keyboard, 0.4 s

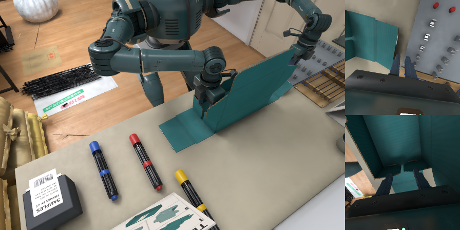R 112 578 477, 0 100 1, 51 0 -86, 56. L 506 608 709, -14 99 -9, 85 16 50, 14. Base. Camera 666, -1 80 61, 100 1 0

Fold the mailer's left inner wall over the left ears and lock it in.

R> z2 L> a30 r3 s17 k2 j4 z14 B 0 0 0.1
